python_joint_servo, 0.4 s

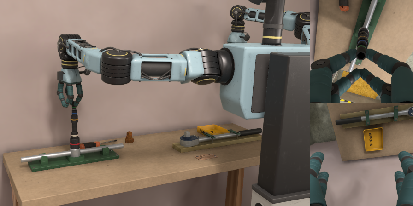R joints 123 30 -111 72 -62 97 128, 539 -183 366, 0 0 -100, 0 100 0, 112, tips 19 -66 131, 19 66 131, -19 66 131, -19 -66 131. L joints 63 88 -53 76 86 -96 13, 406 606 236, 4 2 -100, -90 -42 -5, 8, tips 19 12 130, 19 -12 131, -19 -6 130, -19 3 130. Torso joints 782. Base. Camera -997 817 568, 91 -36 -23, -36 -93 3
right.servo_j([2.153, 0.522, -1.931, 1.252, -1.084, 1.685, 2.238])
right.gripper.move(0.112)
right.move_thumb(0.019, -0.066, 0.131)
right.move_index(0.019, 0.066, 0.131)
right.move_middle(-0.019, 0.066, 0.131)
right.move_ring(-0.019, -0.066, 0.131)
left.servo_j([1.096, 1.533, -0.927, 1.326, 1.504, -1.683, 0.220])
left.gripper.move(0.008)
left.move_thumb(0.019, 0.012, 0.130)
left.move_index(0.019, -0.012, 0.131)
left.move_middle(-0.019, -0.006, 0.130)
left.move_ring(-0.019, 0.003, 0.130)
torso.move(0.782)
base.move(0.000, 0.000, 0.000)

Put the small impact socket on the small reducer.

left.servo_j([1.102, 1.488, -0.906, 1.263, 1.485, -1.703, -0.243])
left.gripper.move(0.000)
left.move_thumb(0.019, -0.009, 0.120)
left.move_index(0.019, 0.022, 0.108)
left.move_middle(-0.019, 0.023, 0.109)
left.move_ring(-0.019, -0.027, 0.108)
